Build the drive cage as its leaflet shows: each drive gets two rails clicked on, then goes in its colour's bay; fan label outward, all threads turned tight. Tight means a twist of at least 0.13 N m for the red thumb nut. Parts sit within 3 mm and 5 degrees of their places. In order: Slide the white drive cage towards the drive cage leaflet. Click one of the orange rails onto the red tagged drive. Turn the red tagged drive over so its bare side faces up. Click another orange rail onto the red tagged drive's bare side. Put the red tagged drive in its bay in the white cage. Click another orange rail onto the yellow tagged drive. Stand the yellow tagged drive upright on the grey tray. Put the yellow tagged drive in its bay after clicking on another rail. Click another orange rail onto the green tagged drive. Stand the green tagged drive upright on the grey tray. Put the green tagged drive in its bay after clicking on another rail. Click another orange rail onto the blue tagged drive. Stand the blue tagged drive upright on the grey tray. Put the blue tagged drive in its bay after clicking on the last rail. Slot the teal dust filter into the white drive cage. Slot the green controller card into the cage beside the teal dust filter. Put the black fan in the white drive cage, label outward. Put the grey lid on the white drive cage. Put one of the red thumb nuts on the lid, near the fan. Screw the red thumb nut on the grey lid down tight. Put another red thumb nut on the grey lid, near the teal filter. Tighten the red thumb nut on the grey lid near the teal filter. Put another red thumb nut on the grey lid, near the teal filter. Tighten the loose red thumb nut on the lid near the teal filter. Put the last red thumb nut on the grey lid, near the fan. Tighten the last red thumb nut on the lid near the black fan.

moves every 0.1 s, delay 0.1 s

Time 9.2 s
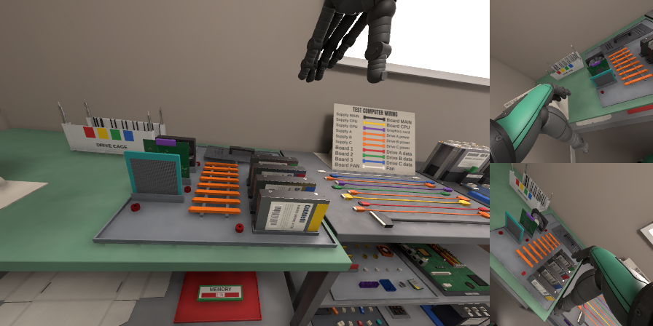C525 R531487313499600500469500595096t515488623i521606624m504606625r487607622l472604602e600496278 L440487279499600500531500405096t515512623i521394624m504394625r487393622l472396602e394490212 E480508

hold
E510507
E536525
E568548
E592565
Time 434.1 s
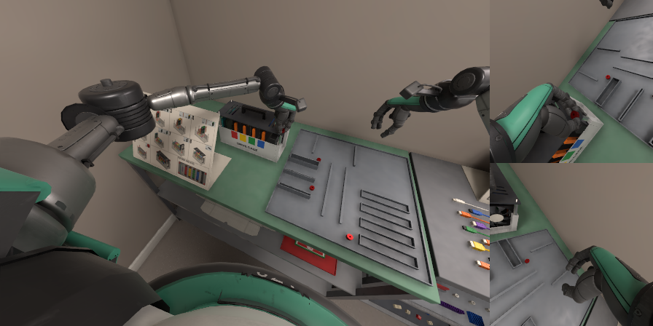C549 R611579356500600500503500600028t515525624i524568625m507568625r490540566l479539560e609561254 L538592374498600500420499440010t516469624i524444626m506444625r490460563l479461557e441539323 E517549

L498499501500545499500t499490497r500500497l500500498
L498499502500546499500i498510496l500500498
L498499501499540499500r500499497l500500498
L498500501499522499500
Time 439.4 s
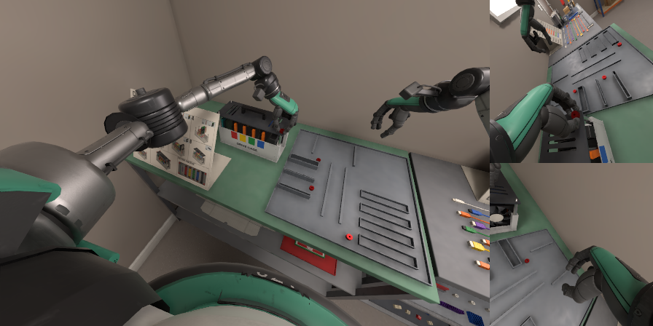C549 R611579356500600500503500600028t515525624i524568625m507568625r490540566l479539560e609561254 L538592374501600500403500524009t516469624i525444626m506446625r490458557l478459552e457543322 E517549

Lr499499499l500499499
L498499500
hold
L499499500500500500500
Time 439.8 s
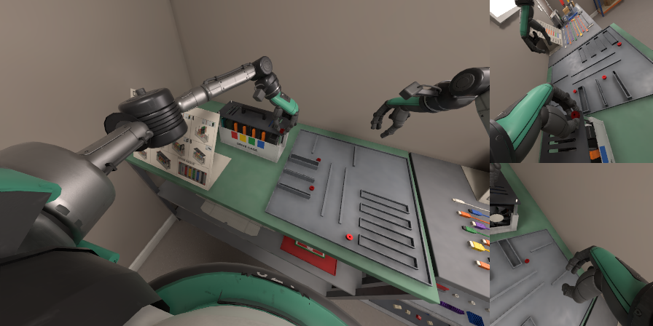C549 R611579356500600500503500600028t515525624i524568625m507568625r490540566l479539560e609561254 L538592373501600501403501524009t515470624i525444626m506447625r489458556l478458551e457543322 E517549

hold
L499499500
hold
Lt500492498i498507498m500505498
L498499501499499501500t500497499i499503499m500502499
L496499501499496501500t500501500i500499500m500499500
L496499501499480501500
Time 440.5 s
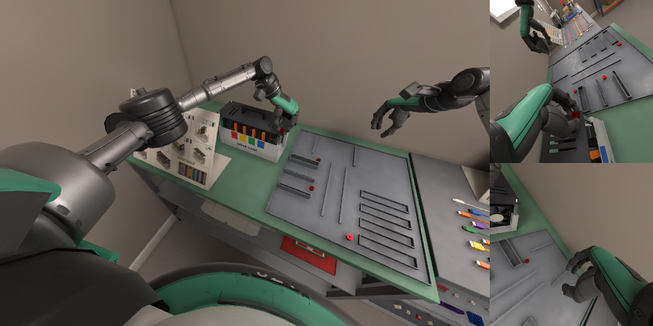C549 R611579356500600500503500600028t515525624i524568625m507568625r490540566l479539560e609561254 L538592374501600501403500524010t515470624i525444626m507446625r489458556l478458551e457543322 E517549

L497499501499463500500t500502500i500499499m500499499
L498498501500456500500t500503500i499499499m500499499
L499498500500455499500t500506500i500496499m500495499r500500501l500500501
L500499499500455499500i499491499m499489499r500500503l501502504
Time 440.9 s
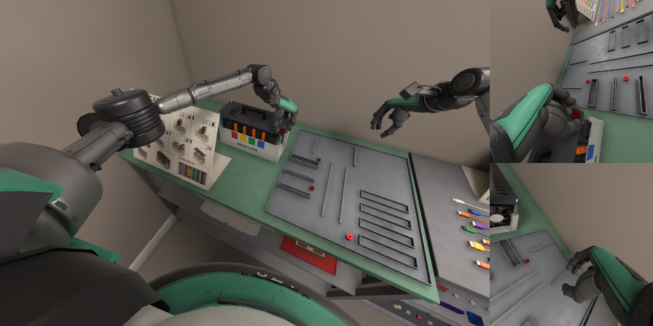C549 R611579356500600500503500600028t515525624i524568625m507568625r490540566l479539560e609561254 L538591374499600500402499479016t515472624i525440626m507443626r489458556l478458551e445543323 E517549

L501500499500455500500t500502501r500501503l500501503
L502499500500454500500t500498501i499495500m500494501r500502507l500501504
L502499501500451500500t500497500i499500500
L501500501500446500500t500497500m500501500r500500504l501502504
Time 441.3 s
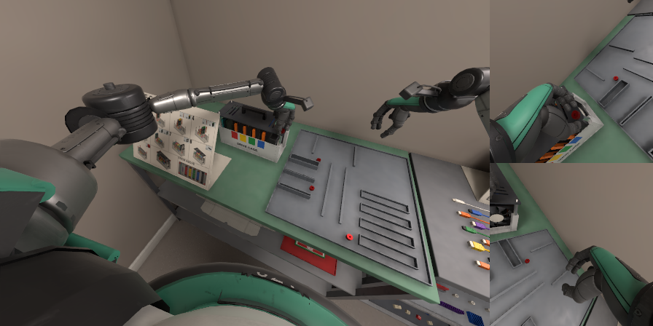C549 R611579356500600500503500600028t515525624i524568625m507568625r490540566l479539560e609561254 L538591374500600500445500417028t515475625i524432625m506432625r490459562l478459555e442541323 E517549

L500500501500442500500m500501500r500500502e543498500
L500500500500441501500r500500502l501501503
L501499500500442502500i500503500m500504500
L501500500500448502500i500504500m500505500
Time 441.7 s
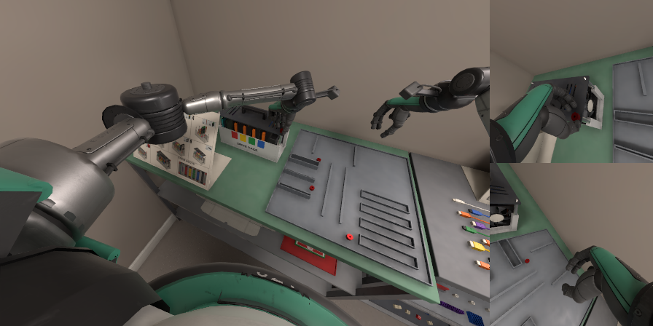C549 R611579356500600500503500600028t515525624i524568625m507568625r490540566l479539560e609561254 L538591375501600500526499404026t515474625i524433625m506433625r490460565l478461559e459540322 E517549

L500502499500453501500t500499500m500505500e559493482
L499502498500465501500i500504500m500505500
L499499498500484501500i500504500m500505500
L499499499500507501500i500504500m500505500e493496505
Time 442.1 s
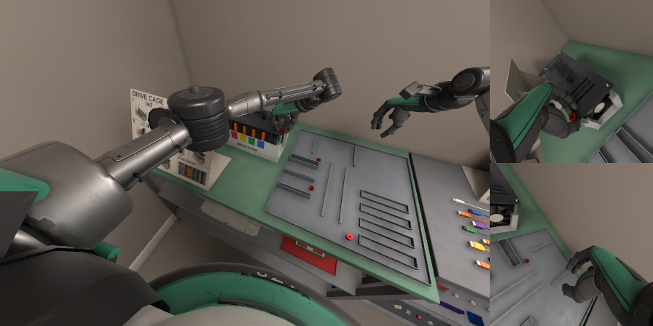C549 R611579356500600500503500600028t515525624i524568625m507568625r490540566l479539560e609561254 L538592375500600500576500435019t515473625i524438625m506440625r490460566l479461559e481539315 E517549

L499500500500528500500i500504500m500505500
L499500499499541500500i500504500m500500499
L500501499499550500500i500504500
L500500499499556500500i500505500
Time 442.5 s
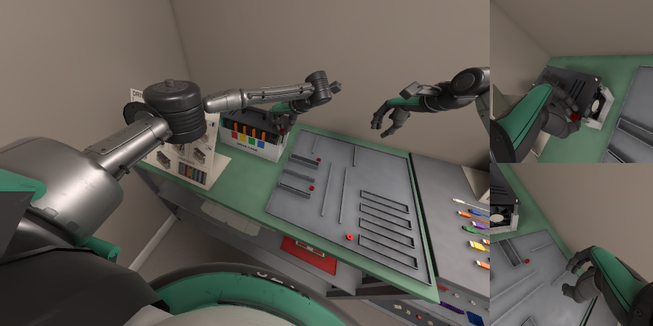C549 R611579356500600500503500600028t515525624i524568625m507568625r490540566l479539560e609561254 L538591375500600500540500408016t515473625i524443625m506443625r490460566l479461559e470538320 E517549

L500500498499559500500i500505500
L500499499500559499500
L499499499500555498500t500493499i499502499m500502500
L499499499499550499500t501488497i498504497m500504498r500500497l500500498e475500498
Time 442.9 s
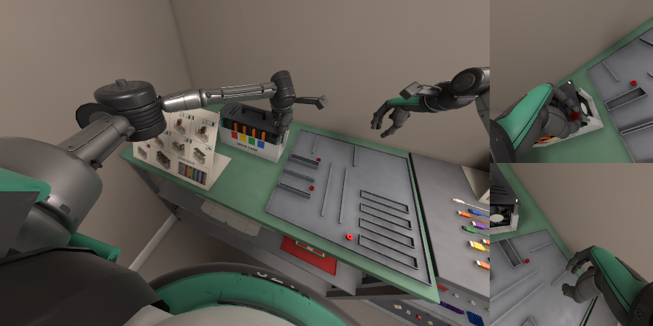C549 R611579356500600500503500600028t515525624i524568625m507568625r490540566l479539560e609561254 L538592374499600500456500410015t515473625i525445626m506442625r490460566l479461559e448539323 E517549

L499499500500547499500t501485496i498507497m500505498l501500497
L499499501500545499500t501488497i498509497
L499499501500544499500i498510496m499505498r500500497l501499497
L499499501499545499500t500490497i497511496
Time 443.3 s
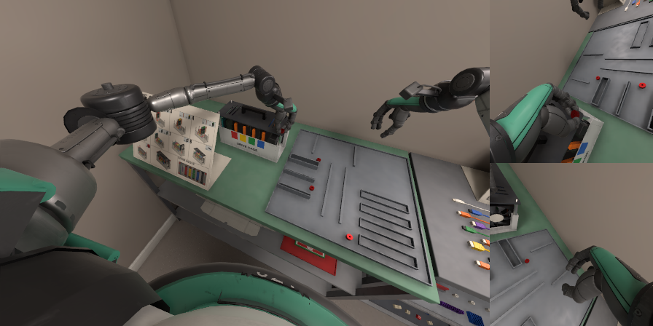C549 R611579356500600500503500600028t515525624i524568625m507568625r490540566l479539560e609561254 L538592374499600501408499460010t516468624i524442626m507443624r490460563l479461556e442541323 E517549

L499499501499546500500r500500497l500499498
L499499501499541500500r500499497l500500498
L499499501499524499500
Li498512496m500503499r500499497l500499498
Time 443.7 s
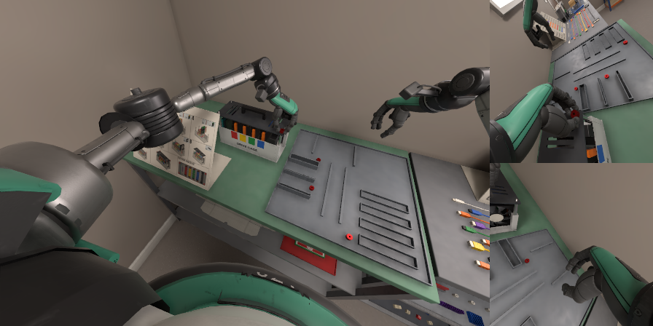C549 R611579356500600500503500600028t515525624i524568625m507568625r490540566l479539560e609561254 L538592374499600500402499521009t516468624i524442626m505445624r490459559l479460554e455543322 E517549

L498499501500501500500
hold
Lt499494498i498508497m500502499
L499499501500499500500t500499500i499502500m500501500r500500501
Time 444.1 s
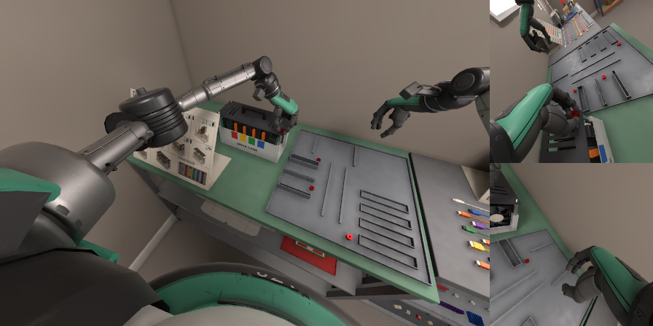C549 R611579356500600500503500600028t515525624i524568625m507568625r490540566l479539560e609561254 L538592374500600500403500524009t516467624i524442626m506444624r490458557l478459552e457543322 E517549

L498499501500493500500t500501500i500499500m500499500l500501501
L498498501499475500500t500501500i500499500e471500502
L499498501499460500500t500502500i500499499m500498499
L499498500500455500500t500503500i499498499m500497500
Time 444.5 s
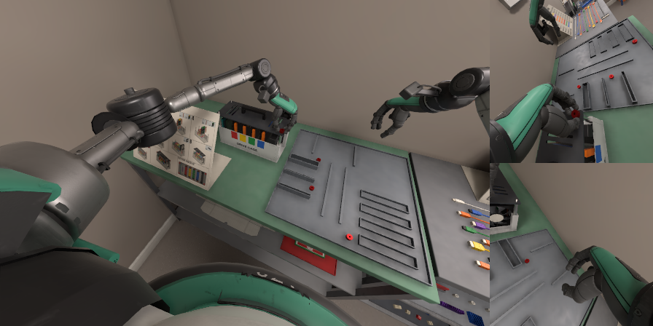C549 R611579356500600500503500600028t515525624i524568625m507568625r490540566l479539560e609561254 L538591374499600500400499499013t516469624i525439627m506443625r490459558l478460553e451543323 E517549

L500499499500456499500t500505500i499494499m500492500r500501502l501500502
L501499500500456499500t500503500i499492499r500500503l501501503
L502500500500455500500t500501500i499494499m501494501r500500504l501502503
L502499500500453500500i500499500r500500504l501502503
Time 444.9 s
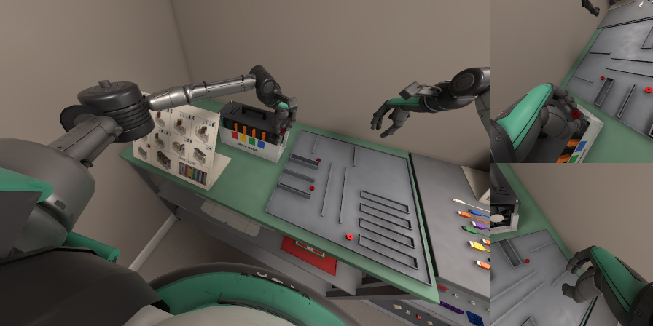C549 R611579356500600500503500600028t515525624i524568625m507568625r490540566l479539560e609561254 L538591374500600500422500437024t516473624i524433626m506436624r490459561l479461555e441540323 E517549

L501500500500449500500r500500503l500500502
L500500501500445500500l500500502
L500500501500442501500i500501500r500500502
L500500501500440501500l500500502e557500494
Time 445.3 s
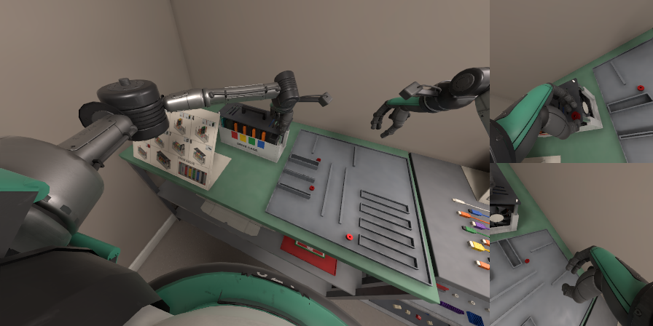C549 R611579356500600500503500600028t515525624i524568625m507568625r490540566l479539560e609561254 L538591375501600500489500401025t515473624i524433626m507434625r490459564l479462558e449539323 E517549

L501500500500443501500t500501500i500506500m500505500r500501502
L500500500500449501500l500499501
L499502499499455501500i500507500m500505500
L499502498499471501500i500507499m500505500
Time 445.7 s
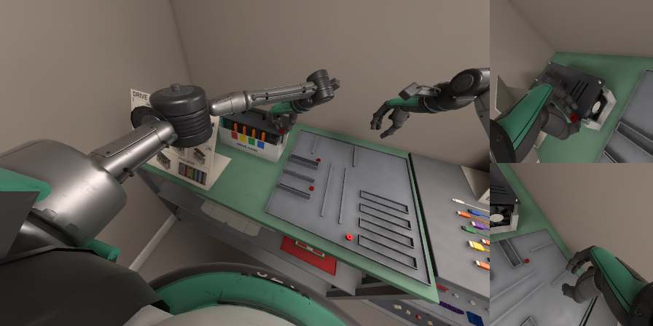C549 R611579356500600500503500600028t515525624i524568625m507568625r490540566l479539560e609561254 L538591375501600501564500423021t515474624i524438626m507438625r490460566l478461559e472540319 E517549

L500501497499490501500i500507499m500505500
L499500498500513501500i500506500m500505500
L499500499500533501500i500504500e459501518
L499501499499544500500i500505500m500501499
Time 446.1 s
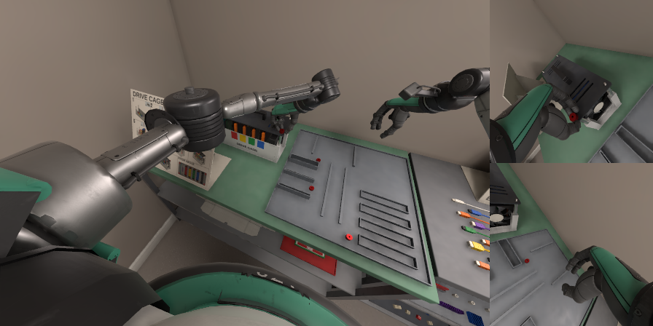C549 R611579356500600500503500600028t515525624i524568625m507568625r490540566l479539560e608561254 L538592375500600501565501424015t515474624i524446626m507443626r490460566l478461559e479540316 E517549

L500500499499552500500t500495499i499501499m500502498r500500499
L501500498499557500500t501491498i499502498m499504498r500500497l501500498e443498510
L500500498499559500500t501486497i498504497m499506497
L499499499499558499500t500489498r500500497l501500497
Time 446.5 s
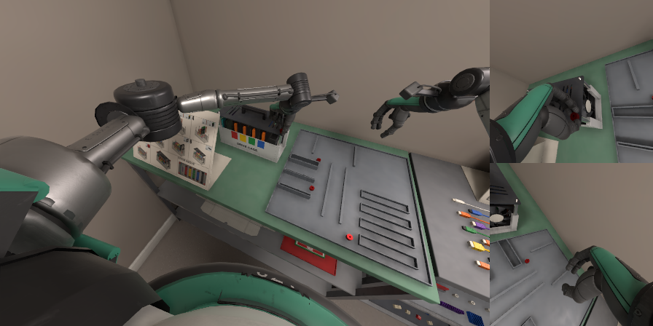C549 R611579356500600500503500600028t515525624i524568625m507568626r490540566l479539560e609561254 L538592374499600500491500400011t516471624i524446625m506445624r490460565l479461558e456539323 E517549

L499499499500552499500i498508498m500506498r500500497e467498499
L498499500500547499500t498491498i498509497r500500497l501500497
L498499501500545499500r500500497
L498499501499543499500t497492498m500507497r500500497l500500498
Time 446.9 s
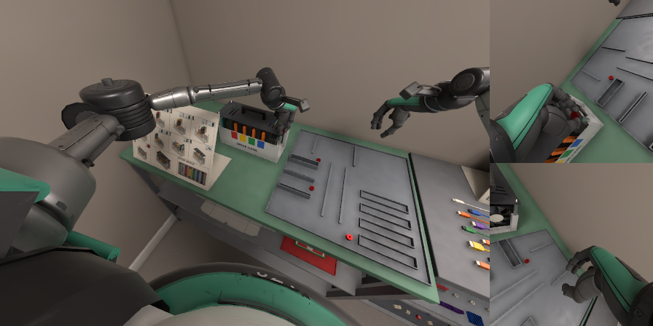C549 R611579356500600500503500600028t515525624i524568625m507568625r490540566l479539560e609561254 L538592374499600500424499435010t517470624i524445626m506445625r490460561l479461555e442539323 E517549

L497499502499542499500l500500498
L497500502500543499500r500499497l500500498
L496500503500544500500
L496500503499540500500
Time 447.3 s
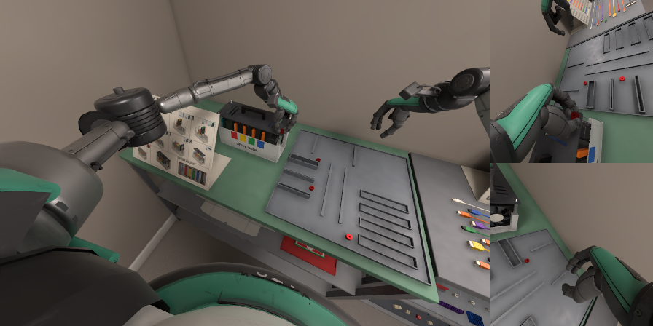C549 R611579356500600500503500600028t515525624i524568625m507568625r490540566l479539560e609561254 L538592374499600500401499486010t517470624i524445626m507445625r490460558l479461553e446543323 E517549

L497500503499523499500i498508497r499499499l500499499
hold
L496499503500501500500
Lt496492497i498510496r500498499l500499499
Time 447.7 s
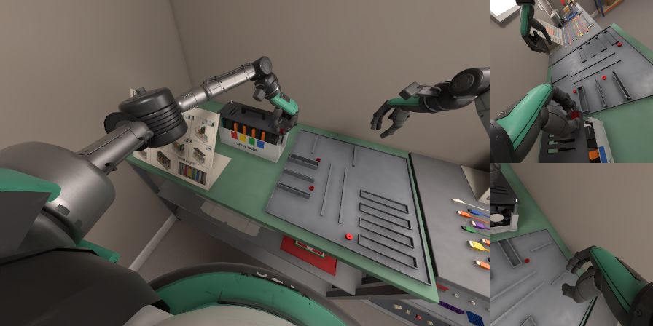C548 R611579356500600500503500600028t515525624i524568625m507568625r490540566l479539560e608561254 L538592374500600500403500523010t517470624i524445626m507445625r490459557l479460552e457543323 E517549

L497500503
L499500501500500500500
hold
Li498508497m499508496l500499500
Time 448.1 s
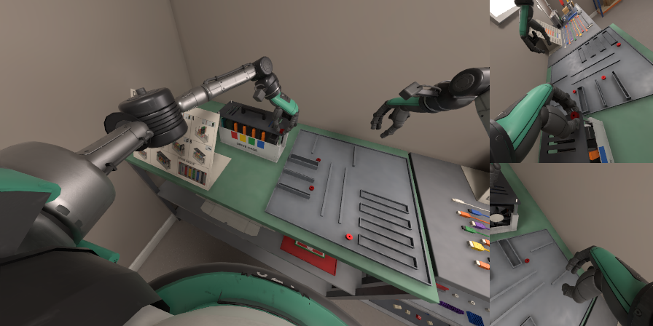C548 R611579356500600500503500600028t515525624i524568625m507568625r490540566l479539560e609561254 L538592373500600500403500524010t516470624i524446625m507445625r490457556l478459551e457543322 E517549

hold
Lt498494498i499505498m499506497
L497499503t499498499i499502499m500502499l500501500
L496499504t500501500i500499500m500499500
Li500499500m500499500
L497500503499499501500t500503500i499500499m500499499
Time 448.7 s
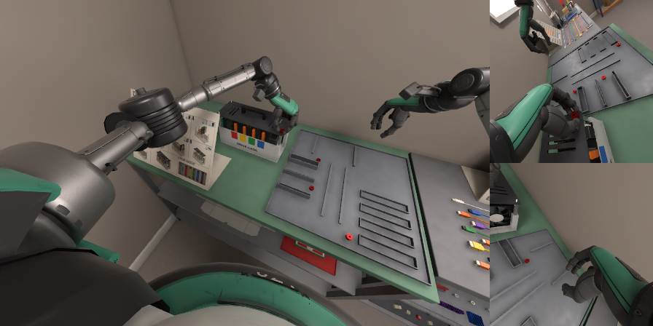C549 R611579356500600500503500600028t515525624i524568625m507568625r490540566l479539560e609561254 L538592373500600501403500524011t515470623i524444626m507444625r490457556l478458551e457543322 E517549

Lt500503500i499500499m500498499
L499500501500499500500t500506501i499496499m500494500r500501501l501500501
Li500491499m500489500r500501502l501502503
Lt500503501i499490499m500491500r500502506l501501505
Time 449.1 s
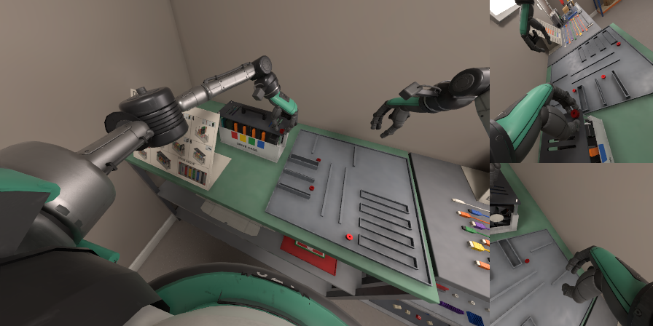C549 R611579356500600500503500600028t515525624i524568625m507568625r490540566l479539560e609561254 L538592374500600500403500524020t515474624i525439626m507440625r490457556l478459551e457542322 E517549

Lt500499500i499493499m500496500r500501504l500501503
Li499499500r500503504l500500502
Lt500498500r500502503l500500503
Lr500501503
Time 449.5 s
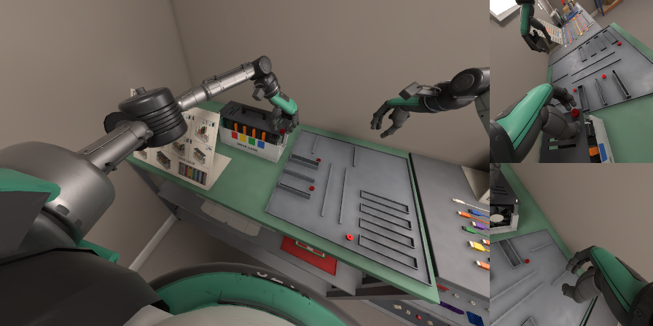C549 R611579356500600500503500600028t515525624i524568625m507568625r490540566l479539560e609561254 L538592374500600500403500523030t515476624i524430625m507431625r490459561l478460555e457542322 E517549

L500500499
Lr500499501l501500502
Lr500499501
Lr500499501
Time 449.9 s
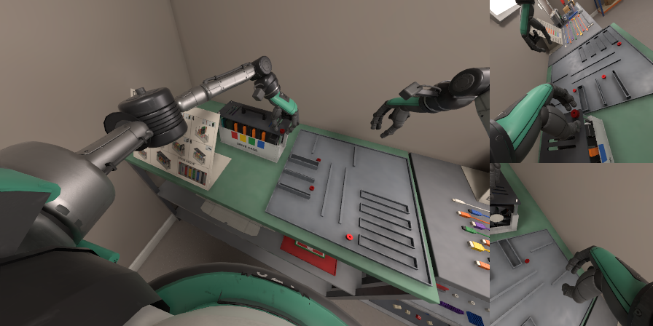C549 R611579356500600500503500600028t515525624i524568625m507568625r490540566l479539560e609561254 L538592374500600500403500523028t515475624i524432625m507432625r490460565l479461559e457542322 E517549

Lr500499502
Lr500500501
L500500499t500499500m500501500
L501501497500499500500t500494499i500502500m500503499r500500499l500500499
L501500498500488500500t500498500i500501500m500501500r499500500l500501500
L500499499500470500500t500497500m500502500
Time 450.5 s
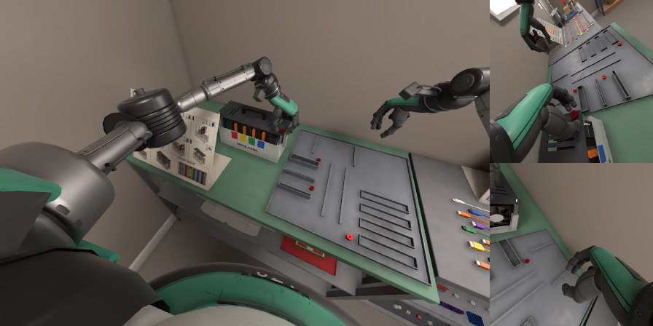C549 R611579356500600500503500600028t515525624i524568625m507568625r490540566l479539560e609561254 L538592373500600500402500520024t515472624i524433625m507434625r490460566l479461559e457543322 E517549

L500498499500458500500t500502500i500501500m500500501r500500501l500500501
L500498499500456499500t500501500e470491501
L501498499500456499500m500499500
L501499499500456500500e492495500
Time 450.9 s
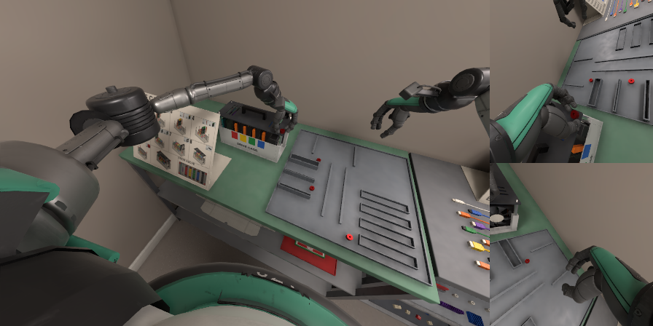C549 R611579356500600500503500600028t515525624i524568625m507568625r490540566l479539560e609561254 L538592373499600500408499461024t515472624i523434625m507434626r490460566l479461560e443542323 E517549

L501499500500454500500
L501500500500452500500
L501500501500448500500
L500500501500444500500e539497501
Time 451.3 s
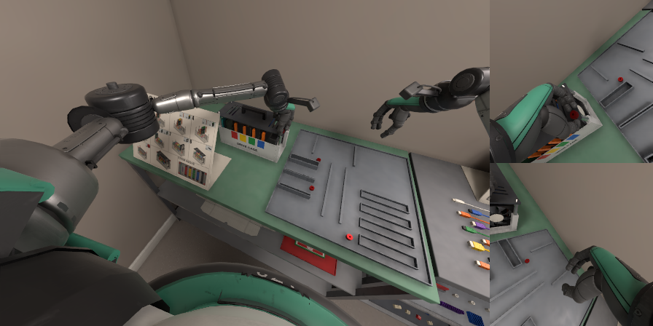C549 R611579356500600500503500600028t515525624i524568625m507568625r490540566l479539560e609561254 L538592373500600500455500411024t515472624i524434625m507433625r490460566l479461560e443540323 E517549

L500500501500441501500
L500499501500440501500t500499500i500501500m500502500
L500501499500444501500t500496500i500504500m500505500
L499501498500450502500m500505500e558496483
